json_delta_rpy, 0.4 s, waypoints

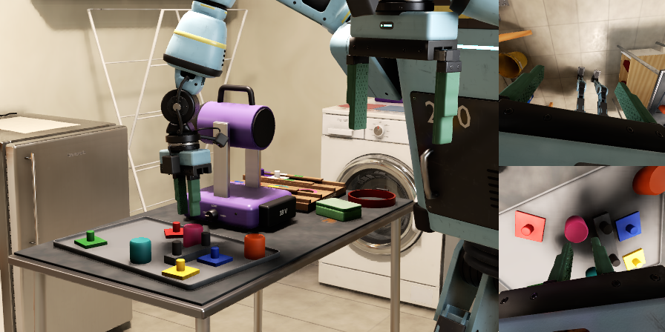R 331 -501 84, -1 11 -99, -8 99 11, 30. L 526 215 359, 0 0 -100, 0 -100 0, 110. Base. Camera 1165 781 483, -60 -78 -20, -79 61 0

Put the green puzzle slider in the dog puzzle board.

{"right": {"position": {"x": 110.3, "y": -97.4, "z": -8.7}, "rotation": {"roll": -5.0, "pitch": -5.2, "yaw": -1.4}}, "left": {"position": {"x": -0.3, "y": -0.1, "z": 0.4}}, "base": {"forward": 0.0, "left": 0.1, "turn_left": 0.0}}
